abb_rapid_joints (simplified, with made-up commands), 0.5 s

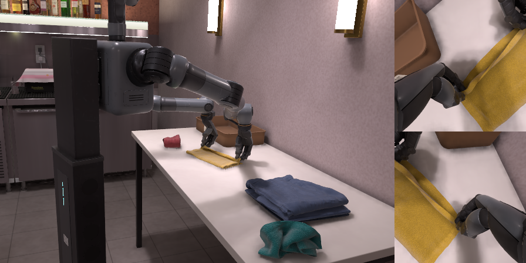R joints 65 29 -80 63 73 -64 36, 624 -96 836, -49 -11 -87, 84 19 -50, 0, tips 16 45 121, 24 53 123, 6 58 125, -13 52 121. L joints 41 18 -37 65 36 -83 27, 611 130 835, -50 6 -86, -86 10 51, 1, tips 14 -39 123, 24 -55 124, 6 -58 125, -13 -52 121. Torso joints 728. Base. Camera -565 -1204 1367, 62 74 -25, 77 -63 4
T_ROB_R: MoveAbsJ [64.6,29.1,-80.2,62.9,73.0,-63.8,36.4], v10, fine, tool0;
T_ROB_R: g_MoveTo 0.0;
T_ROB_R: Set_thumb [16.4,45.3,120.6];
T_ROB_R: Set_index [24.1,53.0,122.9];
T_ROB_R: Set_middle [5.6,58.2,124.6];
T_ROB_R: Set_ring [-13.0,52.0,120.7];
T_ROB_L: MoveAbsJ [41.4,18.4,-37.0,65.0,36.0,-83.4,27.2], v10, fine, tool0;
T_ROB_L: g_MoveTo 1.5;
T_ROB_L: Set_thumb [13.8,-38.6,122.6];
T_ROB_L: Set_index [24.3,-55.3,123.8];
T_ROB_L: Set_middle [5.6,-58.0,124.8];
T_ROB_L: Set_ring [-13.0,-51.9,121.3];
Set_torso [728.2];
Set_base [0.0,0.0,0.0];

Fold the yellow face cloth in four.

T_ROB_R: MoveAbsJ [64.9,27.1,-79.9,58.9,73.7,-63.2,34.2], v40, fine, tool0;
T_ROB_R: Set_thumb [18.9,56.3,116.0];
T_ROB_R: Set_index [23.6,45.6,120.0];
T_ROB_R: Set_middle [5.6,51.0,121.4];
T_ROB_R: Set_ring [-13.1,52.0,120.7];
T_ROB_L: MoveAbsJ [42.8,17.7,-37.3,61.9,36.2,-81.8,26.4], v30, fine, tool0;
T_ROB_L: g_MoveTo 0.0;
T_ROB_L: Set_thumb [19.3,-57.1,115.6];
T_ROB_L: Set_index [23.3,-45.7,120.0];
T_ROB_L: Set_middle [5.6,-51.4,121.6];
T_ROB_L: Set_ring [-13.1,-51.8,121.3];
Set_base [-0.1,0.0,0.0];
